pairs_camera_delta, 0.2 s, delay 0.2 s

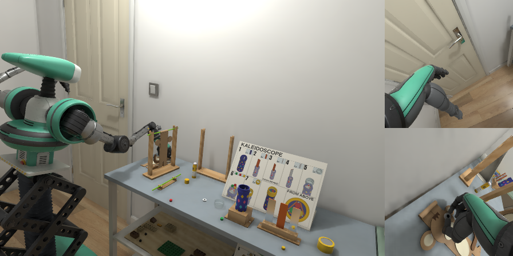R -183 194 1672, -8 96 27, 94 16 -29, 6, tips 18 32 107, 18 61 108, 6 44 65, -10 42 58, -22 41 53. L -885 -247 1705, -8 96 27, -56 18 -81, 96, tips 15 12 123, 21 -106 124, 4 -106 125, -13 -107 122, -28 -104 102. Base. Camera 677, 8 -96 -27

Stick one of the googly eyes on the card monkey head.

R: position x=-1 y=+6 z=+1 rotation rx=+0.2 ry=+0.0 rz=-0.1 grip=-6 thumb thumb_x=+0 thumb_y=+3 thumb_z=-1 index index_x=+1 index_y=-4 index_z=-2 middle middle_x=+0 middle_y=+0 middle_z=+0 ring ring_x=+0 ring_y=+0 ring_z=+0 little little_x=+0 little_y=+0 little_z=+0 | L: position x=+0 y=+0 z=+0 | base forward=+0 left=+0 turn_left=+0.0
